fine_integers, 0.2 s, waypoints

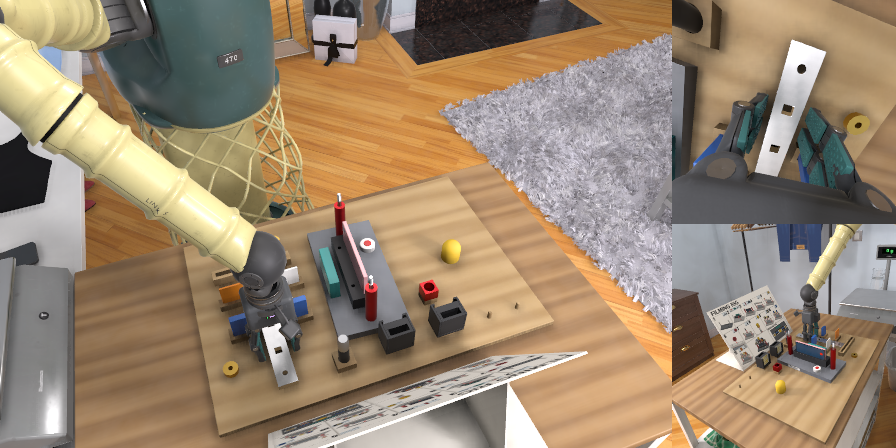R 731 -214 35, 0 0 -100, -25 -97 0, 52. Base. Camera 1250 -379 894, -59 35 -73, 55 83 -4
73093,-21440,3522,31123,-3956,-59,5169,0,0,0

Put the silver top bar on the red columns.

73113,-21476,3187,31132,-3962,-32,5168,-4,0,-2
